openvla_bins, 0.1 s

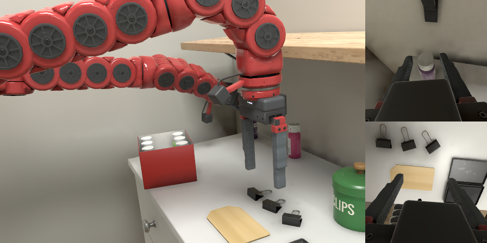R 143 87 617, 10 96 27, 36 21 -91, 80. L 212 -32 1096, 72 34 60, 59 16 -79, 48. Camera 376, -11 -96 -27

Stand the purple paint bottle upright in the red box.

128 128 128 128 128 128 255 128 128 128 128 128 128 153
